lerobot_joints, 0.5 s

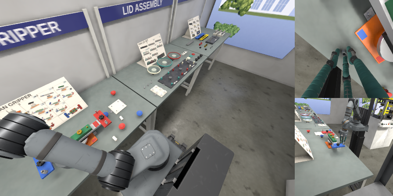R joints -74 44 41 127 -5 14 116, 362 300 19, 0 0 -100, 100 4 0, 29. Torso joints 813. Base. Camera -7 113 792, 44 -47 -77, -73 -69 0
{"j1.pos": -74.0, "j2.pos": 43.6, "j3.pos": 40.8, "j4.pos": 127.0, "j5.pos": -5.1, "j6.pos": 14.0, "j7.pos": 115.8, "grip.pos": 23, "t1.pos": 813.0, "forward.pos": 0.0, "left.pos": 0.0, "turn_left.pos": 0.0}

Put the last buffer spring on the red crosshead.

{"j1.pos": -73.3, "j2.pos": 43.2, "j3.pos": 40.8, "j4.pos": 127.1, "j5.pos": -2.8, "j6.pos": 14.1, "j7.pos": 113.3, "grip.pos": 6, "t1.pos": 812.9, "forward.pos": 0.0, "left.pos": 0.1, "turn_left.pos": 0.0}
